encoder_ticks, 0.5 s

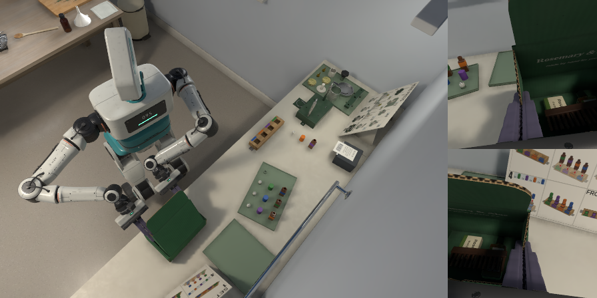R joints 79 72 -86 126 -139 55 62, 551 -268 131, 76 11 -63, 14 -99 -1, 2. L joints 95 -9 -115 99 -145 99 124, 525 -55 109, 89 13 -44, 15 -99 0, 2. Torso joints 310. Base. Camera 932 -302 1487, -34 36 -87, 63 77 7
2950,2865,1066,3485,464,2676,2749,2,3129,1947,744,3175,404,3172,3461,2,310,0,0,2048

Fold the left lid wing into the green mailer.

2954,2860,1067,3481,475,2683,2741,22,3128,1949,743,3179,403,3169,3462,0,310,0,0,2048
